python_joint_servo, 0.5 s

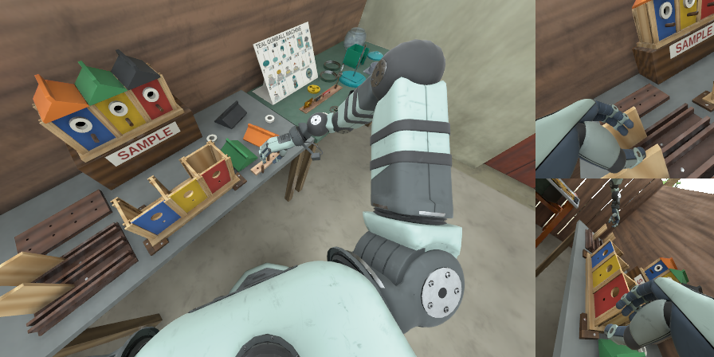R joints 125 22 -12 98 -60 -24 -76, 480 -168 963, 8 33 -94, 19 92 34, 24, tips 13 21 104, 18 58 106, 3 58 105, -10 58 102. L joints 153 59 -65 75 -57 -24 -13, 352 612 962, 17 -43 -89, -93 -36 0, 28, tips 13 -19 104, 20 -60 105, 5 -59 105, -9 -34 55. Torso joints 748. Base. Camera 116 -23 1468, 50 -19 -85, -35 -94 0
right.servo_j([2.186, 0.384, -0.207, 1.709, -1.054, -0.419, -1.326])
right.gripper.move(0.024)
right.move_thumb(0.013, 0.021, 0.104)
right.move_index(0.018, 0.058, 0.106)
right.move_middle(0.003, 0.058, 0.105)
right.move_ring(-0.010, 0.058, 0.102)
left.servo_j([2.667, 1.030, -1.132, 1.311, -0.998, -0.418, -0.229])
left.gripper.move(0.028)
left.move_thumb(0.013, -0.019, 0.104)
left.move_index(0.020, -0.060, 0.105)
left.move_middle(0.005, -0.059, 0.105)
left.move_ring(-0.009, -0.034, 0.055)
torso.move(0.748)
base.move(0.000, 0.000, 0.000)

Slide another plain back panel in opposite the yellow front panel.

right.servo_j([2.186, 0.384, -0.207, 1.708, -1.054, -0.419, -1.325])
right.move_thumb(0.013, 0.020, 0.105)
right.move_index(0.018, 0.058, 0.105)
right.move_middle(0.003, 0.057, 0.105)
left.servo_j([2.628, 1.154, -1.135, 1.114, -1.068, -0.473, -0.171])
left.move_middle(0.005, -0.060, 0.105)
